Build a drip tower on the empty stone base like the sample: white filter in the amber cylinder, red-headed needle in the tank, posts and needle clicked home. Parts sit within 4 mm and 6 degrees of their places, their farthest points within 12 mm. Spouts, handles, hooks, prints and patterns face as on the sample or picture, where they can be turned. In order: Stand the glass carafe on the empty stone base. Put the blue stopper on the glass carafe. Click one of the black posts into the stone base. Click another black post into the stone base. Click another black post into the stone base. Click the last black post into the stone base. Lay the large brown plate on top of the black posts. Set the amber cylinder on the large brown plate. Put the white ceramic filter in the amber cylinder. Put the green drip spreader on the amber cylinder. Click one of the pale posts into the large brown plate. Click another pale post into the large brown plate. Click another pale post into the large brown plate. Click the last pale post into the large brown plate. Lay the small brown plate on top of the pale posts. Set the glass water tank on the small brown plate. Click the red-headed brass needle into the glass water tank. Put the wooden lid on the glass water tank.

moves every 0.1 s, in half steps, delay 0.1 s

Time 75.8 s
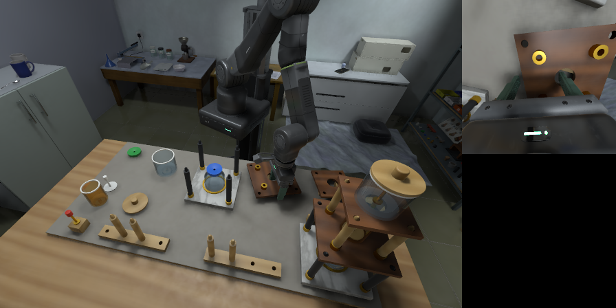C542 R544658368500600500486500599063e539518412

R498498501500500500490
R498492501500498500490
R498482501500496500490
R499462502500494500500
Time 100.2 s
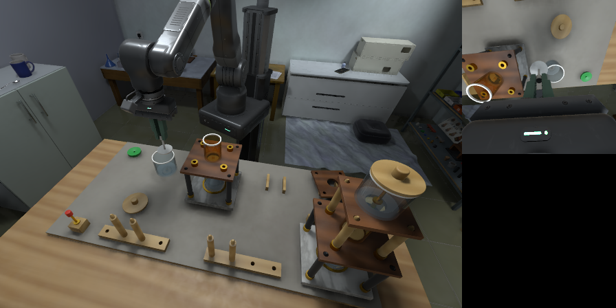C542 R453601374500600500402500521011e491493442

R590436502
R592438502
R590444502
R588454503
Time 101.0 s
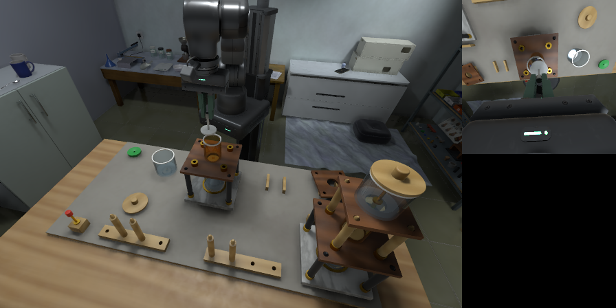C542 R486586374500600500402500521011e502488456

R507520502
R501510502
hold
hold
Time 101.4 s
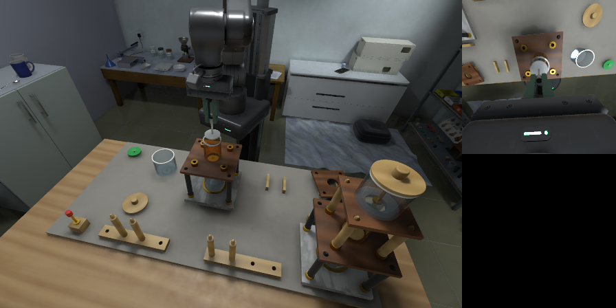C542 R487589374500600500402500521011e503489455

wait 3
R499500502
hold
hold
R499498502
hold
R499500502
R499506502
R499516502
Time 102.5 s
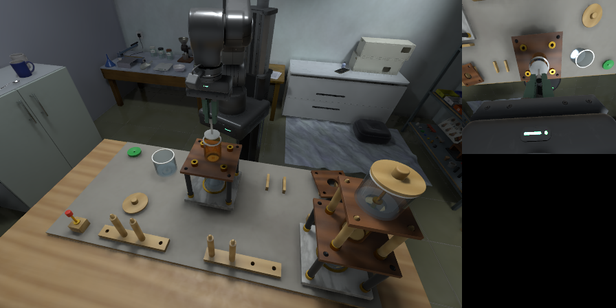C542 R487590374500600500402500521011e503489454

R499530502
R499542502
R498546501
R500548500
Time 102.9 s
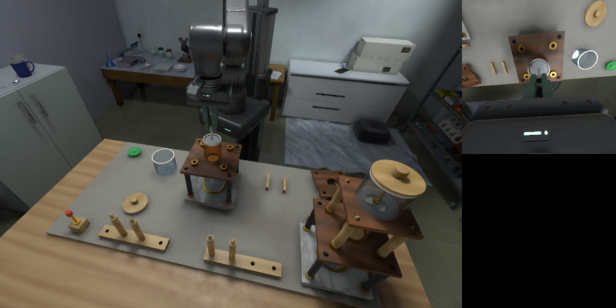C542 R487598374500600501402500521011e503490450

R501548502
R501546502
R499538502
R499530502
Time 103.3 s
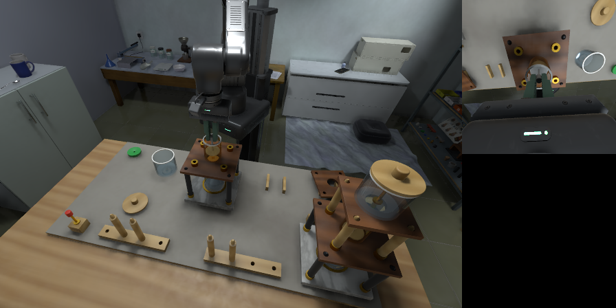C542 R487608374500600501402500521011e503492444

R501518502
R501510502
R501504502
hold
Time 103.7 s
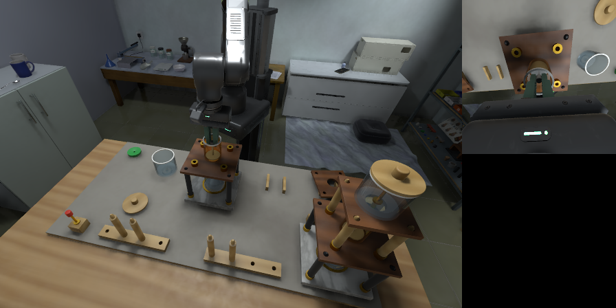C542 R487611374500600500402500521011e503492442

R498500501
hold
R499500502500500500510
R501500502
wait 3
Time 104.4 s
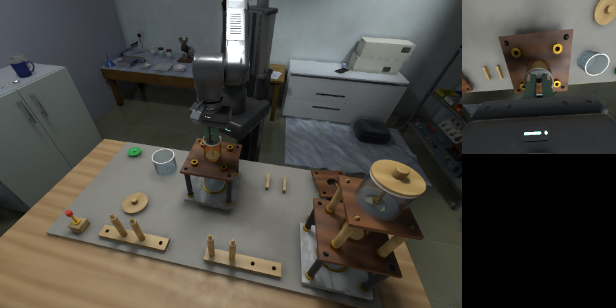C542 R487611374500600501402500521021e503492442

hold
R499496502
R499486502
R499472502
R491454507
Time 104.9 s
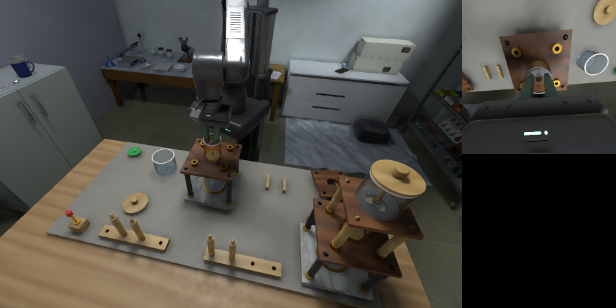C542 R487609374500600501402500521021e503492443

R482442511
R464448520
R447466527
R429492536
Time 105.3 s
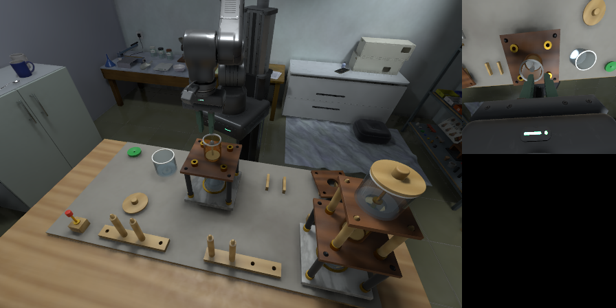C542 R480599378500600500402500521021e501489452

R417514544
R411534545
R409546546
R411550545
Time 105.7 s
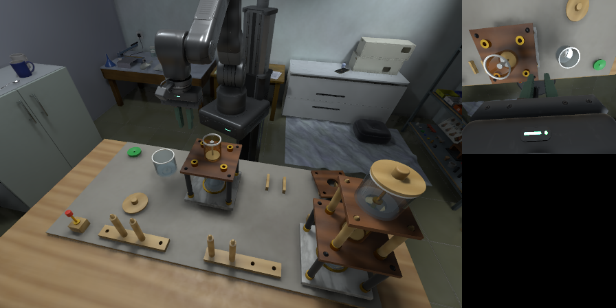C542 R461605387501600500402501521021e495490452

R411552547
R411554547499500502500
R411554545
R413554545
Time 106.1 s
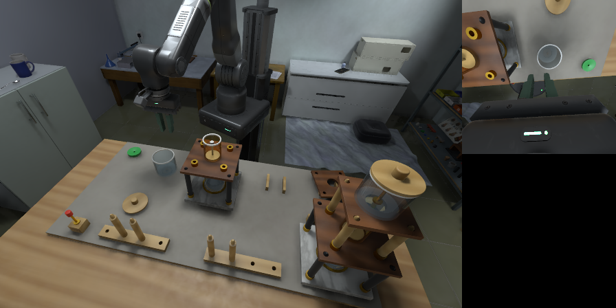C542 R442616397500600500402500521021e486492446

R413554545
R413554545
R411554545
R411554545
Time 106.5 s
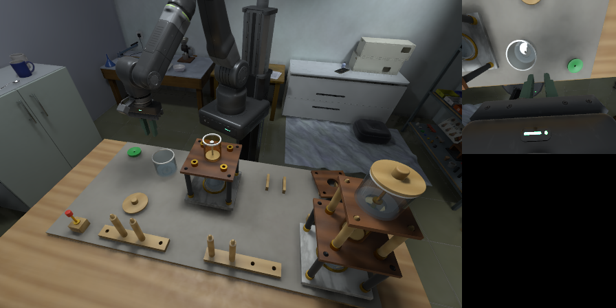C542 R423628406500600500402500521021e471498441

R413552545
R413552545
R417552544
R427552537
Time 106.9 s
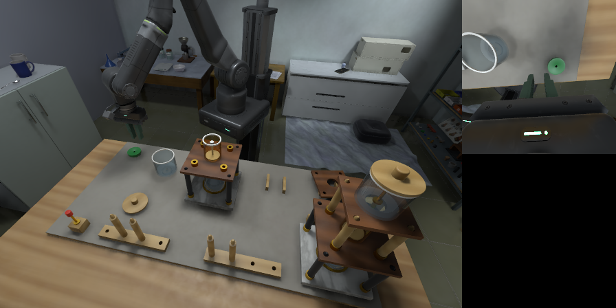C542 R404639416500600500402500521021e455506438

R444550530
R466540520
R486528508
R496514501
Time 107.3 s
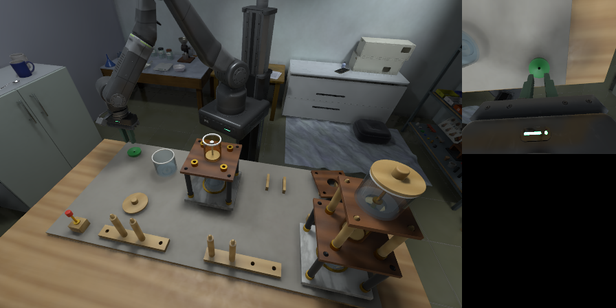C542 R396648420500600500402500521021e445513436

hold
R502498501
hold
hold
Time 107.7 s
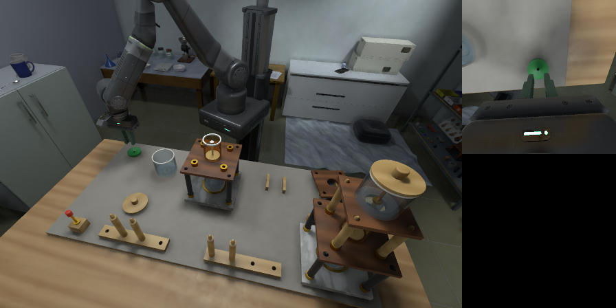C542 R395649420500600500402500521021e445513436

hold
R504498499
hold
hold
R502498499
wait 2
R502506501500500500540
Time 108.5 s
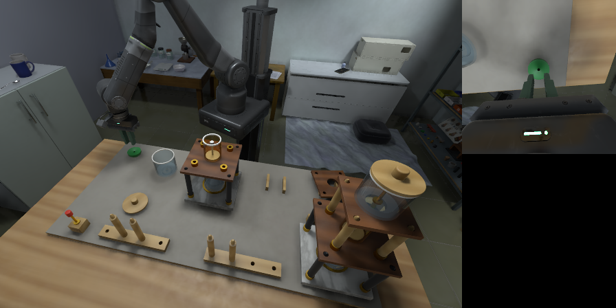C542 R396649420500600500402500521021e445513436

R502514501500500500540
R502522501500500500540
R502526501500500500540
R502528501500500500521
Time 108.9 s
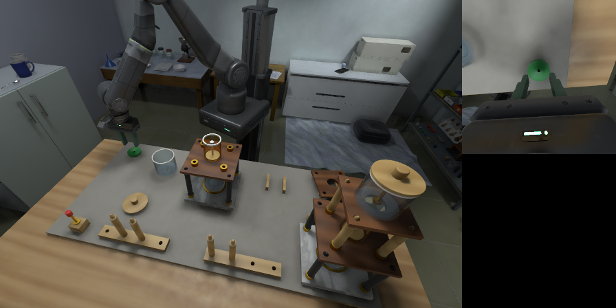C542 R396653420500600500402500521065e443516434

R502526499
R502528499
R502526499
R502522501
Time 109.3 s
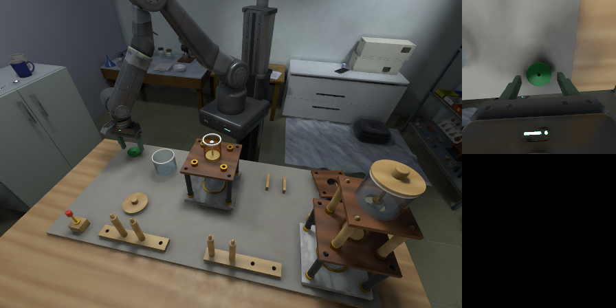C542 R396659420500600500402500521075e439520432

R502516501
hold
hold
hold
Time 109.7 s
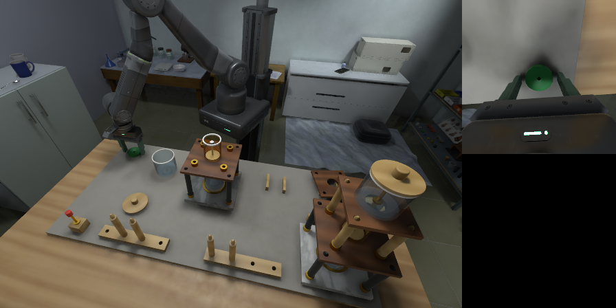C542 R396662420500600500402500521075e438521431

R502500501500500500460
R502500501500500500460
R502498499500500500460
R502498499
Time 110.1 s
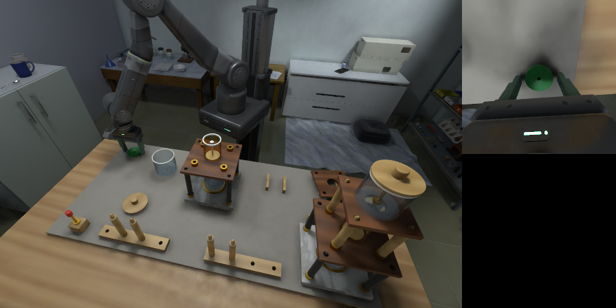C542 R396662420500600500402500521066e438522431

R502498499500500500460
R502498501500500500490
R502492501500500500490
R502482501500500500490
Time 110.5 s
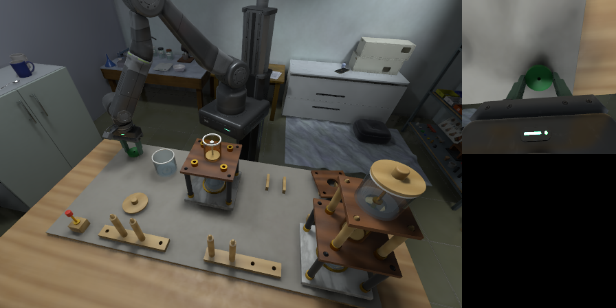C542 R396661420500600500402500521055e439521431

R509468495
R524452489
R542440480
R559434473
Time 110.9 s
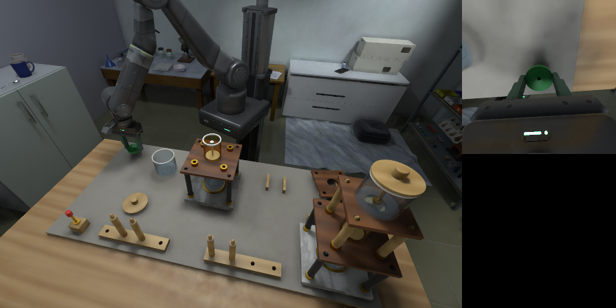C542 R401652417500600500402500521055e446514433

R571434466
R577438462
R579442462
R581442461
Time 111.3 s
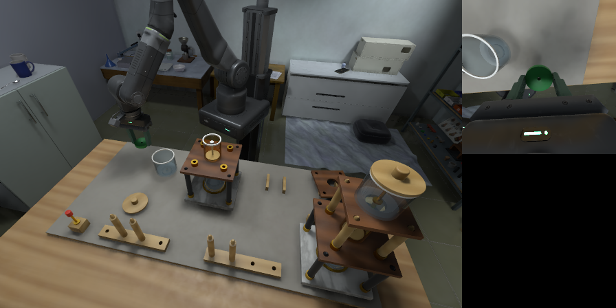C542 R414640410500600500402500521055e458506434

R581442461
R579442462
R579442462
R579442462
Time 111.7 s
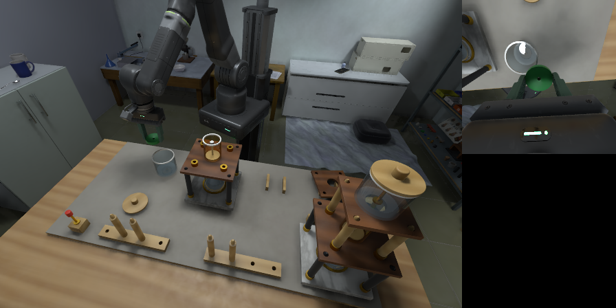C542 R433627401500600500402500521055e477496440

R579442462
R579442462
R579442462
R579442462
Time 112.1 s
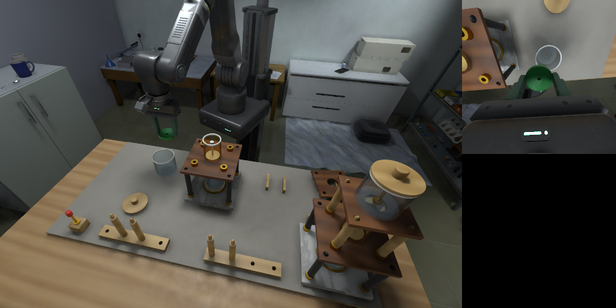C542 R450614392500600500402500521055e490492446

R579442462
R579442462
R579444462
R581446461
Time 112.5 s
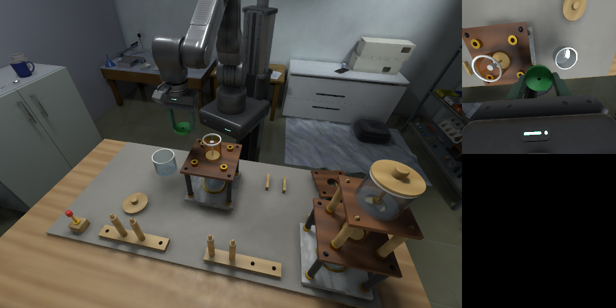C542 R467602384500600500402500521055e497489453

R579454462
R575466463
R564484468
R547504477
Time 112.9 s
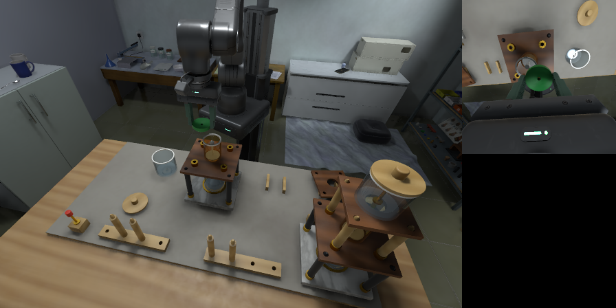C542 R483595376500600500402500521055e502489453

R531518485
R515524494
R504518499
hold
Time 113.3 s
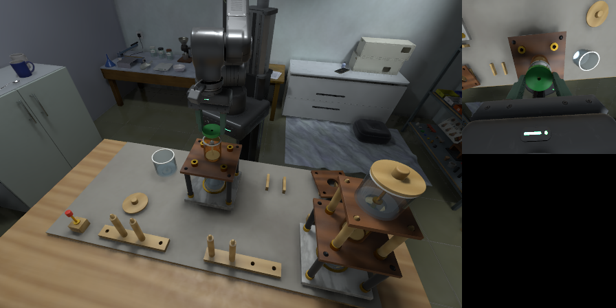C542 R487599374500600500402500521055e503490450

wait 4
R499500502
hold
R499500502
hold
hold
R499506502
R499514502
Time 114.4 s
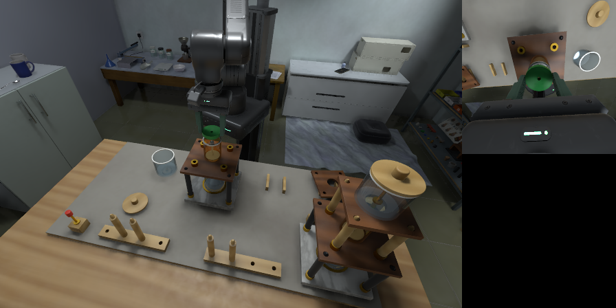C542 R487599374500600500402500521055e503490449

R499522502
R499524502
R499518502
R501510502
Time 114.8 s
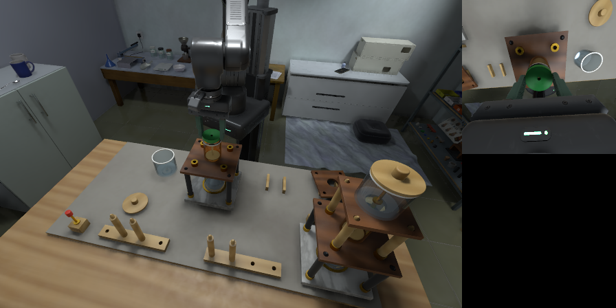C542 R487604374500600500402500521055e503491447

R501504502
hold
hold
R499500502498500501514
hold
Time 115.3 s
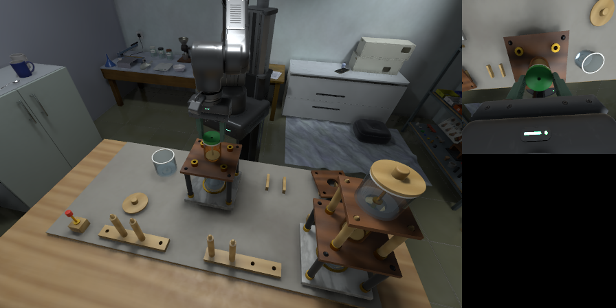C542 R487605374500600500402500521055e503491446

R501500502500500500500
hold
hold
hold
